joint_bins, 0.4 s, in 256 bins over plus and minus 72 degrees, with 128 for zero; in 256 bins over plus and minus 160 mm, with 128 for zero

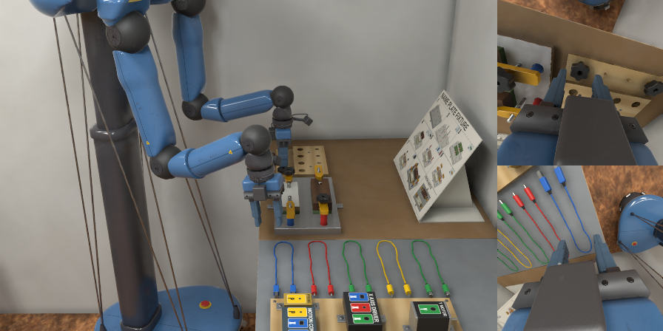R joints 16 8 112 0 -112 73, 476 -330 139, 13 -3 -99, -99 -2 -13, 47. L joints -5 -6 114 0 -108 -158, 391 190 62, 0 0 -100, -30 95 0, 47. Torso joints 773. Base. Camera 829 -1653 964, -26 86 -44, 96 28 -3

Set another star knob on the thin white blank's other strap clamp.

128 128 128 128 128 128 127 128 128 126 128 130 127 129 128 128 128 128
